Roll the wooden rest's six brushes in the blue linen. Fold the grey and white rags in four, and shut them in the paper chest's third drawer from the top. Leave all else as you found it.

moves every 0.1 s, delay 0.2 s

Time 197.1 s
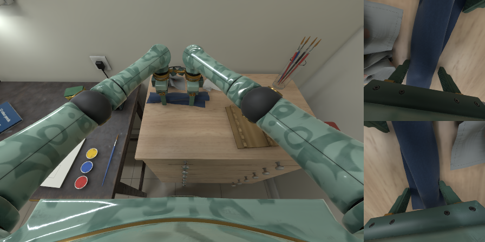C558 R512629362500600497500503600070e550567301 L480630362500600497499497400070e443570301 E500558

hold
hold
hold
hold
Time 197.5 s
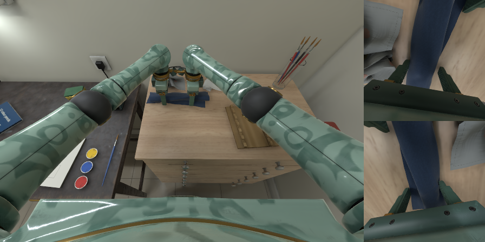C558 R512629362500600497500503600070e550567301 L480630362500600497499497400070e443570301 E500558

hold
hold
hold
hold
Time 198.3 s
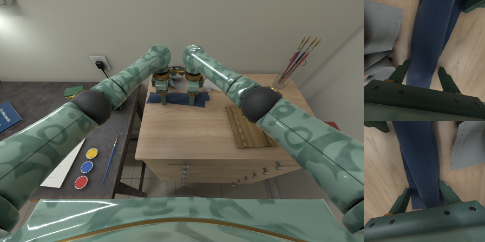C558 R512629362500600497500503600070e550567301 L480630362500600497499497400070e443570301 E500558

hold
hold
R500499500500500500506 L500499500500500500506
R500499501500500500512 L500499500500500500512
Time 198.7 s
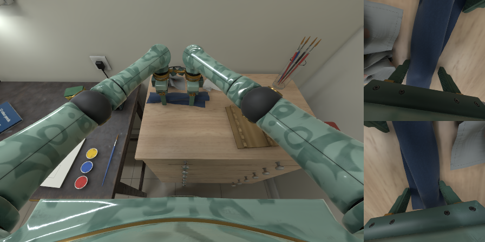C558 R512629362500600497500503600070e550567301 L480630362500600497499497400070e443570301 E500558

L500498501501500500500
R500498500501500500506 L500498501501500500506
R500498500
R500498501501500500500 L500499500501500500500
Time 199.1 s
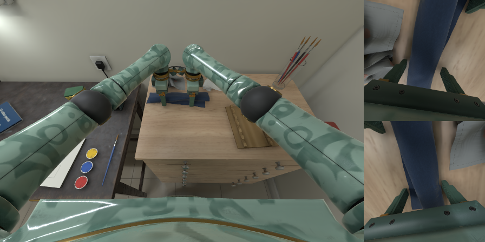C558 R512629362500600497500503600082e549567302 L480630362500600497499497400082e443570301 E500558

R499500501 L500500500
R500502500 L500502500
hold
hold
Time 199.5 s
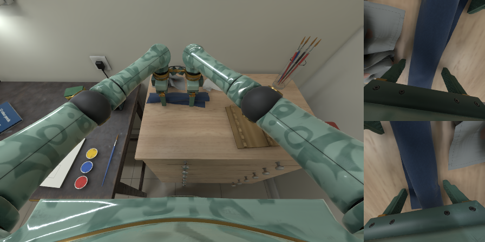C558 R512628362500600498500502600088e550567302 L480630362500600498499498400088e443570301 E500558

hold
R499499499500500500497 L499499499500500500497
hold
R500499500500500500497
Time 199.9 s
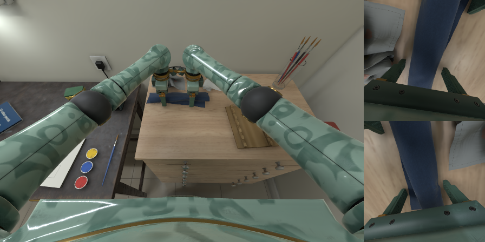C558 R512629362500600498500502600088e550567301 L480630362500600498499498400088e443570301 E500558

hold
hold
hold
L501499500500500500497
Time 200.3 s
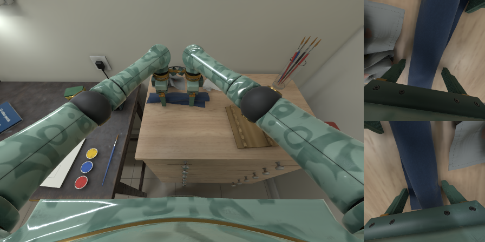C558 R512629362500600498500502600082e550567302 L480630362500600498499498400088e443570301 E500558

R500500499
R500500499500500500497 L500500500500500500497
hold
L500499499500500500497
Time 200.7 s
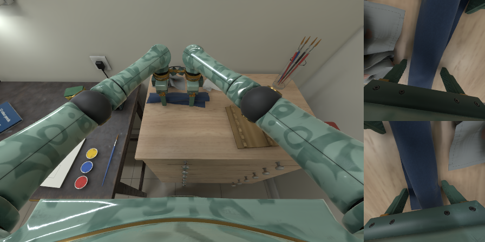C558 R512629362500600498500502600082e550567301 L480630362500600498499498400082e443570301 E500558

R500499499500500500497
L500499499500500500497
R500499500500500500497
hold
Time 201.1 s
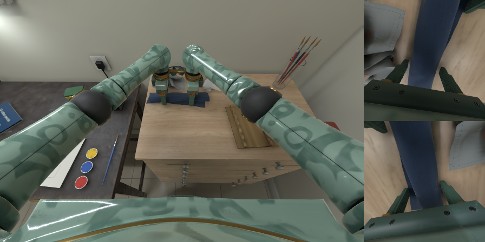C558 R512629362500600498500502600076e550567301 L480630362500600498499498400076e443570301 E500558

R500499500501500500497 L500500500500500500497
R500500499
R500500499500500500497 L500499500500500500497
hold
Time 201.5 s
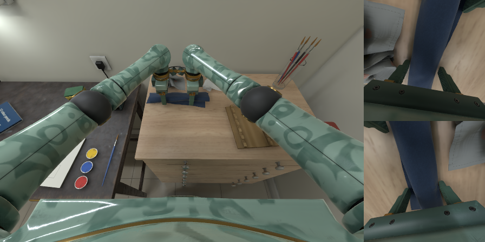C558 R512629362500600498500502600070e550567301 L480630362500600498499498400070e443570301 E500558

L500499499
hold
R501499499500500500497 L500500499501500500497
hold
